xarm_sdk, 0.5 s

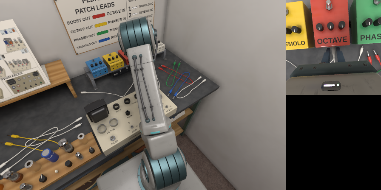R 689 -224 104, 35 3 -94, 7 -100 -1, 20. Base. Head -30 50. Camera -9 111 666, 56 -32 -76, -50 -87 0
arm.set_servo_cartesian([688.8, -224.0, 103.8, -179.5, -20.3, 3.6])
arm.set_gripper_position(158)
base.move(0.0, 0.0, 0.0)
head.move(-29.9, 49.6)

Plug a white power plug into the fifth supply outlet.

arm.set_servo_cartesian([682.6, -228.8, 119.1, -179.7, -20.4, 2.9])
base.move(-0.2, 0.0, 0.0)
